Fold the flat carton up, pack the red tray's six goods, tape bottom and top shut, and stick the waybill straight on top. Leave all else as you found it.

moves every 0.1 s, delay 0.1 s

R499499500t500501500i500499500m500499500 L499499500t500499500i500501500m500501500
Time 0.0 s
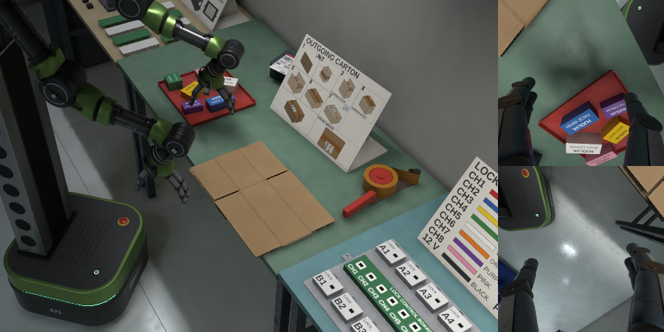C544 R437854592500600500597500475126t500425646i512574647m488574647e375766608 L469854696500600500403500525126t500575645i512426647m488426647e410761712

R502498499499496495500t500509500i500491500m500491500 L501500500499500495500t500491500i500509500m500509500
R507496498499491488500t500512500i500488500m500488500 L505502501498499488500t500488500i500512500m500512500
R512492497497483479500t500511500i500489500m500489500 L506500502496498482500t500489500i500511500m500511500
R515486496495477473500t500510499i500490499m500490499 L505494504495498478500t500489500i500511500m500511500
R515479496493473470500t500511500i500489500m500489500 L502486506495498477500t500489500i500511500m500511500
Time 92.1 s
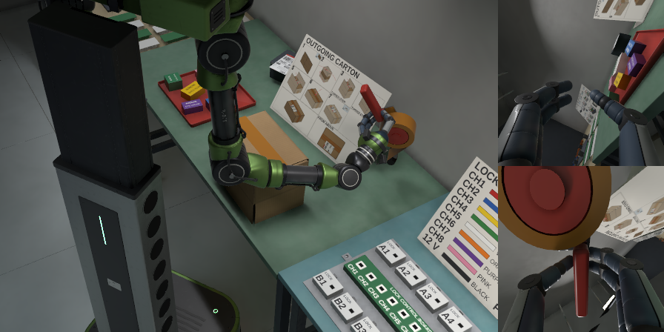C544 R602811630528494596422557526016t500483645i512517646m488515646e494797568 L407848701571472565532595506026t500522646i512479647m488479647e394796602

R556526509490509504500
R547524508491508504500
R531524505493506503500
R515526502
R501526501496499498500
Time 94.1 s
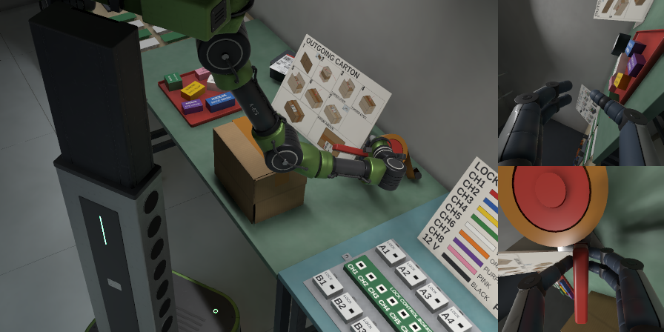C544 R593853632484577561500562422016t500483645i512517646m488515646e523789572 L407848701571472565532595506026t500522646i512479647m488479647e394796602

R493524468476471478500
R497523466476471479500
R502521465476471479500
R506519464475471479500
R509517463475471479500
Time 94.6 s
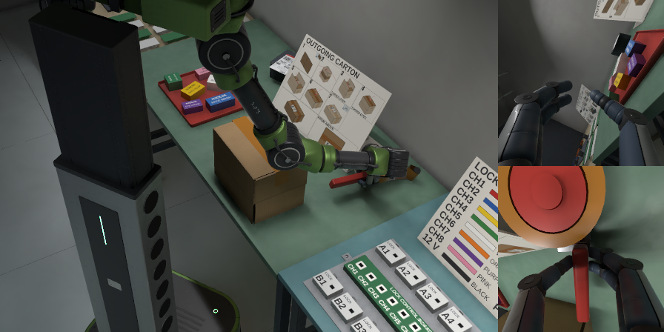C544 R591864618492596525548526416016t500483645i512516646m488515646e523789574 L407848701571472565532595506026t500522646i512479647m488479647e394796602

R511514464477473480500t500529485
R508509474483481486500
hold
R501500494
R499500498499499499500
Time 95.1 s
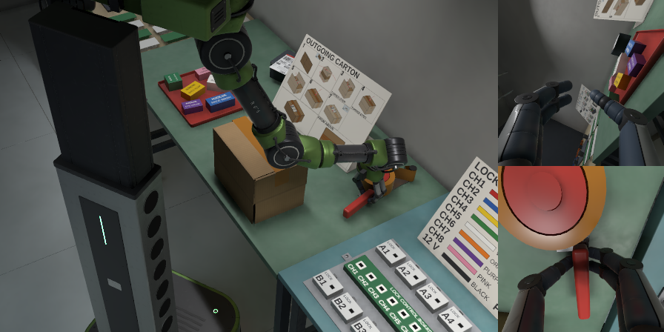C544 R595869606509600500573494432016t500483645i512516646m488515646e522789575 L407848701571472565532595506026t500522646i512479647m488479647e394796602

hold
R499500499
hold
R499500499500500500500t500515494i500486494m500488495
Rt500500501i500499500m500499500
Rt500498500i500501500m500501500
Rt500497500i500502500m500502500
Rt500497500i500503500m500503500
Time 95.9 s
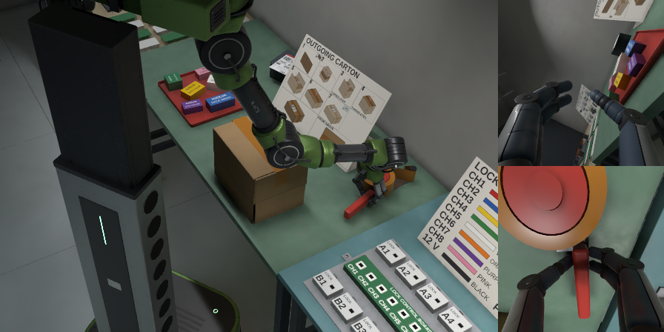C544 R595869606509600500573493432021t500481645i512518646m488517647e522789575 L407848701571472565532595506026t500522646i512479647m488479647e394796602

Rt500492500i500508500m500509500
Rt500489500i500510500m500512500
Rt500491500i500509500
hold
hold
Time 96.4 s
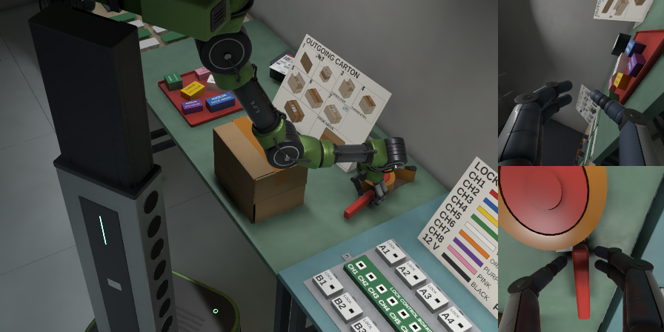C544 R595870606509600500573493432043t500469645i512529646m488530647e522789575 L407848701571472565532595506026t500522646i512479647m488479647e394796602

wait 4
R499494499
R499485499502500499500
R499474499504500498500
R498464499507500497500
R498458499509500496500
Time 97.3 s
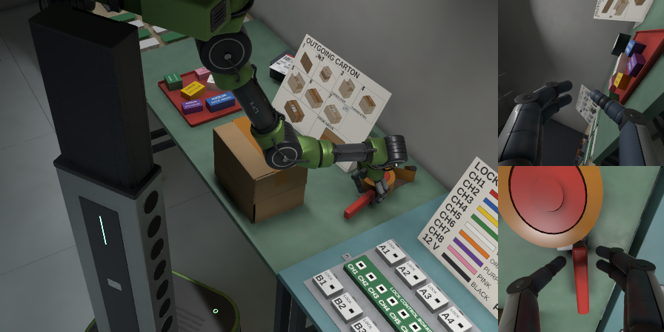C544 R595865606510599502573494432044t500469645i512530646m488530647e519791574 L407848701571472565532595506026t500522646i512479647m488479647e394796602

R498455498509500496500
R495464506510498494500 L504498498501502500500
R490480519512493491500 L512496496504505500500
R482495534514486487500 L521493493506508500500
R474502545517479485500 L529490490509511500500
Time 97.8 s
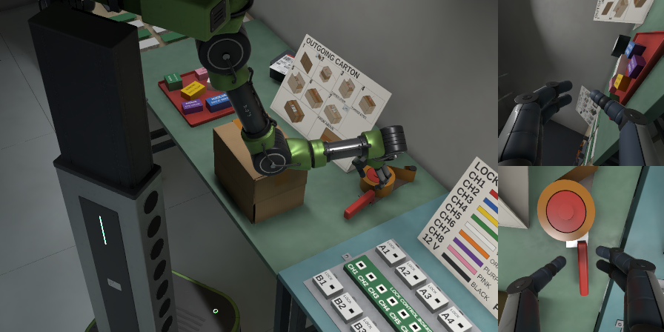C544 R594851609519597517575497434044t500469645i512530646m488530647e511794572 L410848700573471562532594507026t500522646i512479647m488479647e394796602

R468502551519474483500 L534488488510513500500
R463501552520471483500 L536487487511513500500
R460500552520471482500 L535486486512513500500
R459499552520473480500 L535486484512513499500
R461497549519475481500 L533487484511512499500
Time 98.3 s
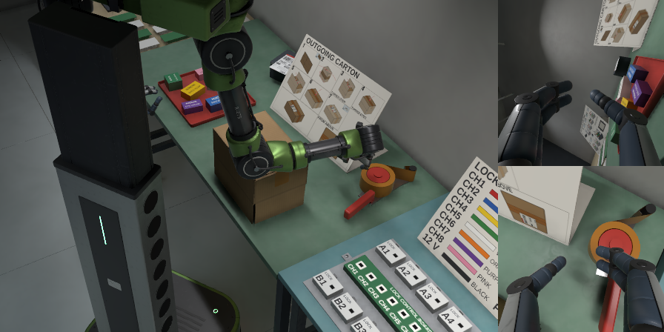C544 R581852631528582549593489464044t500469645i512530646m488530647e498796571 L424843695582463544534593515026t500522646i512479647m488479647e391796601

R464496543518478482500 L529488485510511499500
R472496532514483487500 L522491489508508500500
R482498518 L513495493505505500500
hold
hold
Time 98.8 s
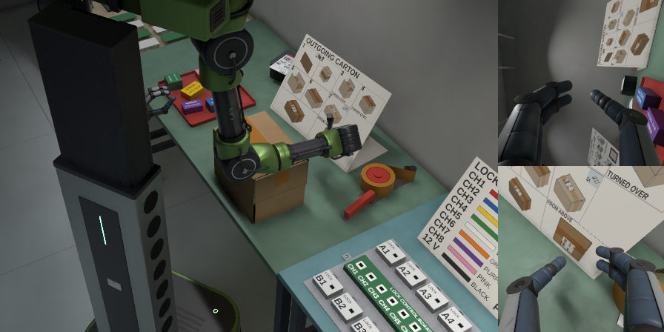C544 R569850647528565571596475485044t500469645i512530646m488530647e492797570 L434839690586458529537590522026t500522646i512479647m488479647e388796600

hold
L499499499
hold
R500499499500500499500
R500497499 L499498499
R499491499e500493500 L499492499e500493500
R499483499e500484500 L499483499e500484501
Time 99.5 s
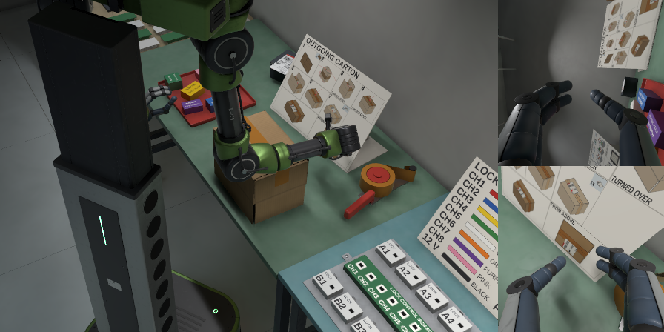C544 R569850647528564571596474485044t500469645i512530646m488530647e492797570 L434838690586458528537590522026t500522646i512479647m488479647e388796600

R499474499e500476500 L499474499e500476500
R499467499e500473500 L499467499e500472498
R499466499e500472500 L499467499e500472498
R499468500e500472500 L499468499e500472499
R500470500e501472500 L500471499e500472500
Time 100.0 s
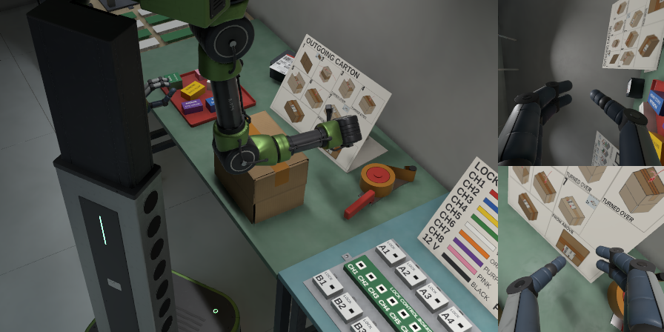C544 R569839647528564571596474485044t500469645i512530646m488530647e492786570 L434827690586458528537590522026t500522646i512479647m488479647e389785599

R500472500e501472500 L500472500e500472501
R500472499e501472500 L499472500e500472501
R499474499e500472500 L499474500e500473502
R499479499e501473500 L499479499e499474505
hold
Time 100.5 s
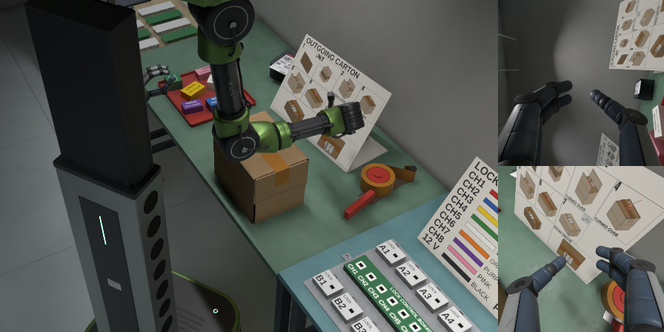C544 R569827647528564571595474485044t500469645i512530646m488530647e492775570 L434816690586458528537590522026t500522646i512479647m488479647e389774600

hold
hold
hold
B500500499
B499501493
B498502481
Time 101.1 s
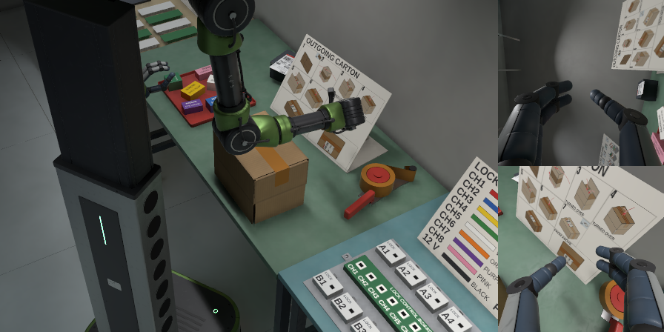C544 R570826647529564571595474485044t500469645i512530646m488530647e492773569 L435814690586458528537590522026t500522646i512479647m488479647e388772601

B496503467
B494505455
B493506444
B492507435
B491508429
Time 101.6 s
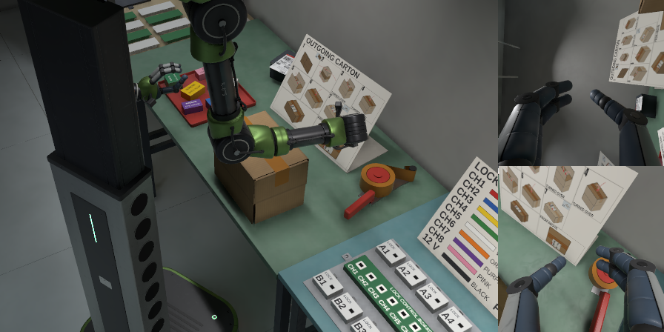C544 R576826622539564566592474470044t500469645i512530646m488530647e486773556 L449814686590458514540590516026t500522646i512479647m488479647e390771605

B491509426
B491509425
B491508426
B491507431
B492507438
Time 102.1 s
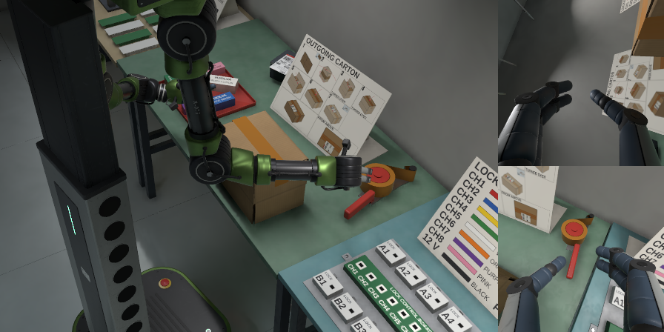C544 R576826577556564553580474446044t500469645i512530646m488530647e473773539 L472814673590458489543590504026t500522646i512479647m488479647e393772612

B493506448
B495505459
B497503471
B498501485
hold
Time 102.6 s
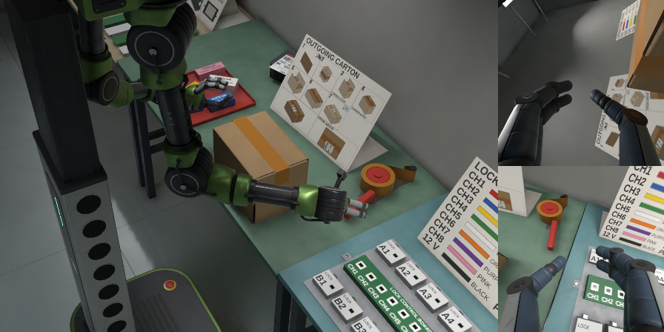C544 R571825552564564543571474434044t500469645i512530646m488530647e464773532 L484814663587458475543590497026t500522646i512479647m488479647e396772615

hold
hold
hold
R497500501500499499500 L498500500
R489503507501493492500 L499505500498500503500
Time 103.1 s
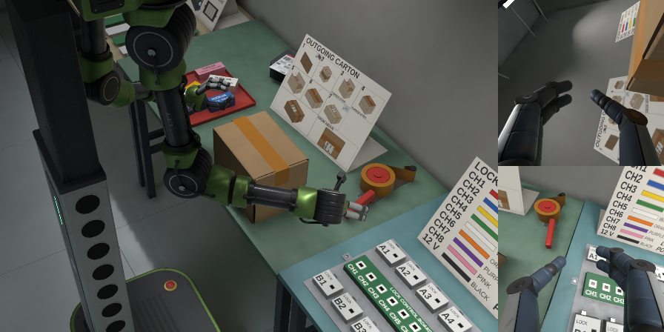C544 R571826552564564543571474434044t500469645i512530646m488530647e464773532 L484814663587458475543590497026t500522646i512479647m488479647e396772615

R479508514501486484500 L499512499496501507500
R467512522501479474500 L500518499494501510500
R459514527501475468500 L500523499493501513500
R454515530501473464500 L500525500492501514500
R452516530501472462500 L499526500492501515500
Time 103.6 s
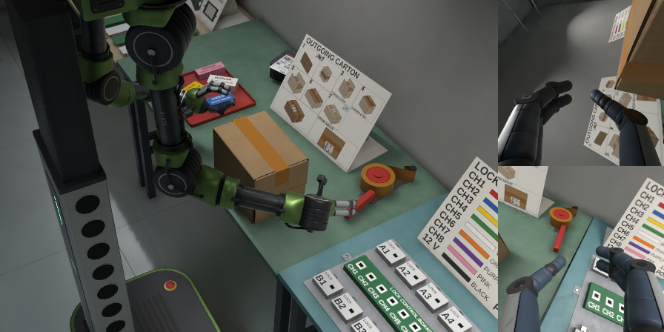C544 R561829560567544559574454451044t500469645i512530646m488530647e454773534 L484820663591467476532594490026t500522646i512479647m488479647e396772616

R451516530500473461500 L499526499492500515500
R450516529499473461500 L499526499492500515500
R449516529499474460500 L500526499492500515500
R450514528498475460500 L499525499493500515500
R452514525498478463500 L499524499494500514500
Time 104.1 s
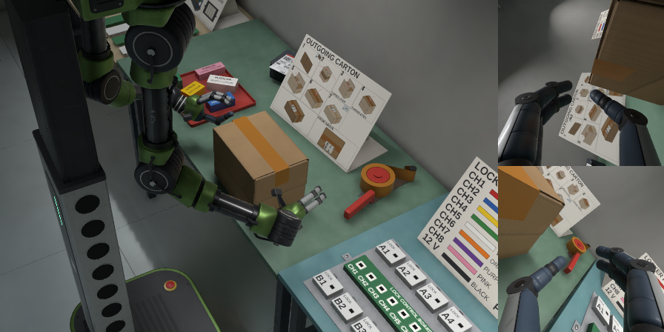C544 R541835573555510583551417477044t500469645i512530646m488530647e445773535 L484832663596484479512597479026t500522646i512479647m488479647e396772617

R459512521498482468500 L499520499495499512500
R471509514499488478500 L499513500496499508500
hold
R494501502 L499502500
hold
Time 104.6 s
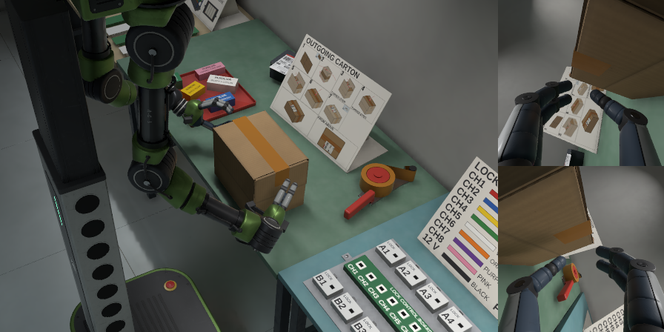C544 R528839580538496593522404486044t500469645i512530646m488530647e443772535 L484839663598496480499596473026t500522646i512479647m488479647e397772618

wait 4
R500500499
hold
hold
hold
R501507505501498498500t500504500i500496500m500496500 L502507492502499497500
R501514511503497495500t500505500i500495500m500495500 L506515485503498495500
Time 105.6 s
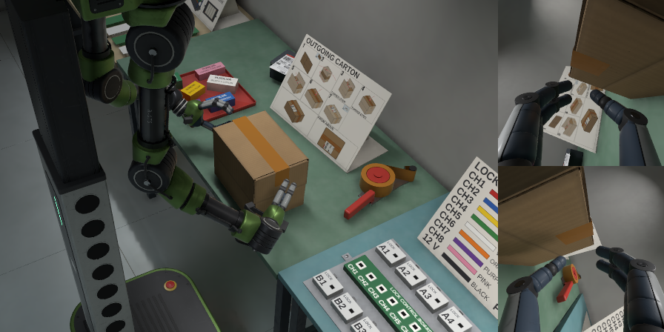C544 R528839580537495593522403486043t500470645i512529646m488530647e444772535 L484839662598495481500597474026t500522646i512479647m488479647e397772618

R500520517504497493500m500495500 L510521481504498493500
R498522519504499493500t500504500i500495500m500495500 L512522483504498493500
R496516516503500495500t500504500i500495500m500495500 L511516486
R495510513501500497500t500503499i500498499m500497499 L508510489
R494504510t500513496i500491497m500490497 L505504490501500499500
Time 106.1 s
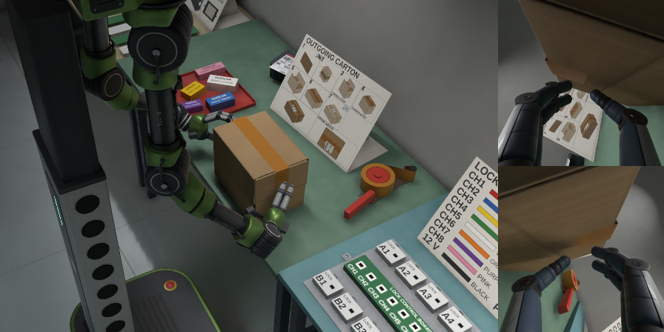C544 R528846587535488593514403482029t500477645i512522646m488522646e452773533 L489846656598488483508597478026t500522646i512479647m488479647e397773623

R493501509t500503500i500498500m500498500 L504502491
R494500506t500509498i500493499m500493499 L503500493
R496499504499500501500t500494503i500503502m500503502 L502499495499500501500
R497493504497499506500t500492503m500503501 L503491496496501505500
R499485505493499511500i500502502 L504483497493501511500
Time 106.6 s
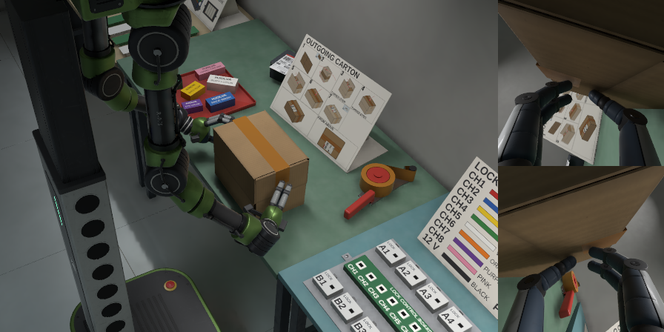C544 R528846589535489593516403482018t500484644i512519645m488519646e451773533 L490846655598489483507597478023t500519644i512479647m488479647e396772622

R500479505490499516500t500491502i500503502 L504478497490501516500t500504501
R500478506488499519500t500490502 L505477498488501519500t500505502
R501479506486499523500i500504502 L506478498486501522500t500506502
R502482507485499526500t500490503i500505503 L507480499484501525500t500507503
R503485508483499529500t500489503i500506503 L509484501482501529500t500508503
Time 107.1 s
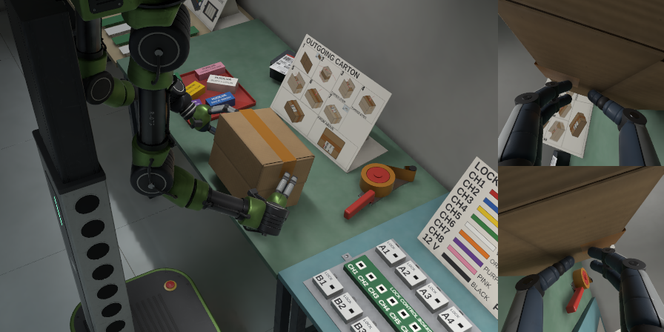C544 R529838590535513593542409497021t500482644i512519646m488521647e443772532 L492838656598514483481591464022t500518644i512479647m488479647e391771616

R504489509481499532500i500506503 L510489501480500532500
R505495509480499534500t500488503i500506502 L510495501479500534500t500509503
R505502509479499536500t500487503 L510500500478500535500t500509503
R504509508479499536500 L510507500478501535500t500510503
R503514508480499535500t500488503i500500499 L509513500478501535500t500510503
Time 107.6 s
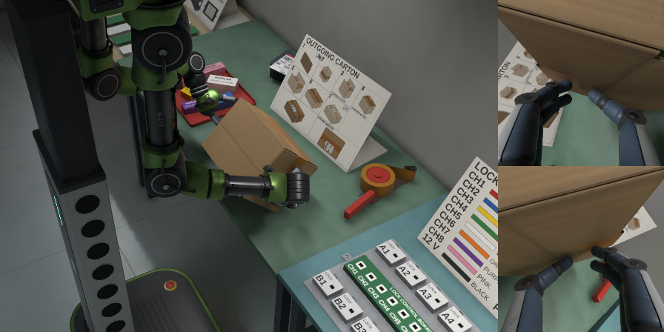C544 R533838591517554582581445520028t500478645i512525648m488521647e454773533 L495838658579555473441556441023t500520645i512479647m488479647e398773626

R502519508481500533500t500489503i500497498 L508520499479501533500t500511503
R501522507483502529500t500490503 L507523498481500530500
R499524507486503524500 L505525497484499526500t500511503
R497525506488504521500t500492503i500499500 L504525496486498523500t500511503
R497526506489503520500 L503526495487499520500t500511503
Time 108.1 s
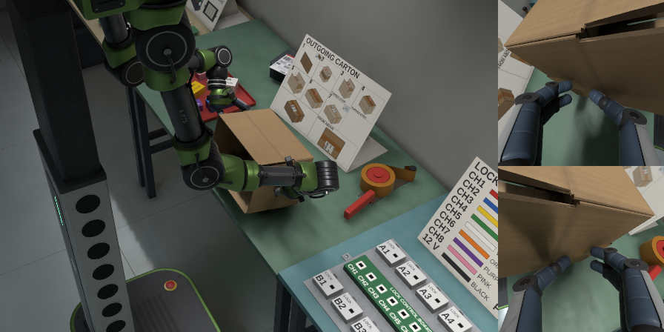C544 R534847592497572569594479526028t500476646i512522646m488521647e475771538 L496847659555573460428518433024t500520645i512479647m488479647e416772641

R496526505490502519500t500492502 L503525495488499518500t500512503
R496519505493501514500t500492502 L503518494491500513500
hold
Lt500512502
hold
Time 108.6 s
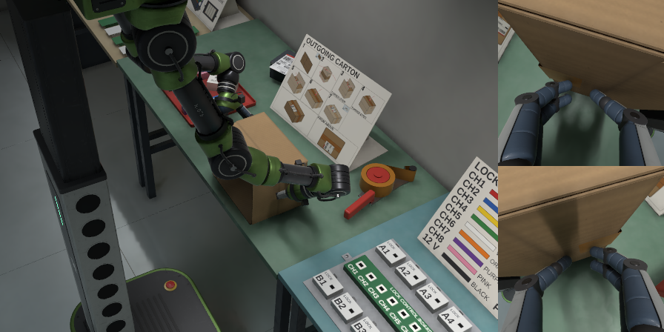C544 R534854592485577561596498527026t500478646i512521647m488521647e487767542 L496854659542577452426499433025t500522646i512479647m488479647e427768650

R495502504501501501500 L500501493
hold
hold
hold
R498501499501502499500 L499501500500497498500t500509502
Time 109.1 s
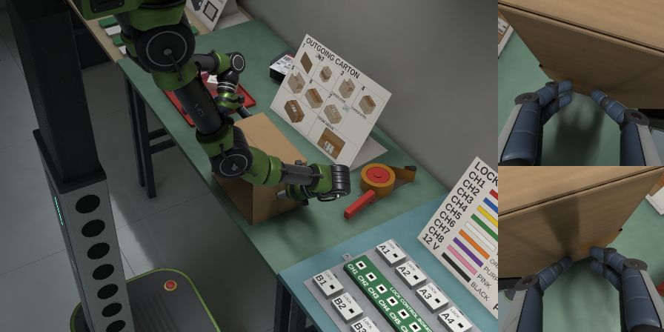C544 R534854592484577562596498527025t500479645i512521647m488521647e488767542 L496854659542577452426498433027t500524645i512479647m488479647e427768650

R501501493501502497500t500490502 L495501505502497497500
R504501488503500497500t500490502 L492501509503498494500
R505501485506497495500 L490500511504500490500t500504501
R504499488512497486500t500504499 L491499509509501481500t500494499
R501499492517498475500t500508498 L493499504515501472500t500491498
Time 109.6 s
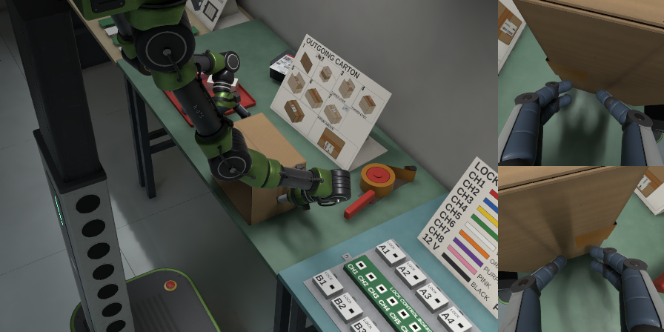C544 R536854589488574566596490528034t500470647i512521647m488521647e486768540 L494854662551574456427510432034t500530647i512479647m488479647e422770648

R497499495521499466500t500508498 L494499500520500466500
R496499497522500462500 L495498498523500462500
R496499497522500461500 L495499498523500461500t500498500
R497500498522501461500 L497500499523500461500
R498501500522501462500 L498501499523499463500
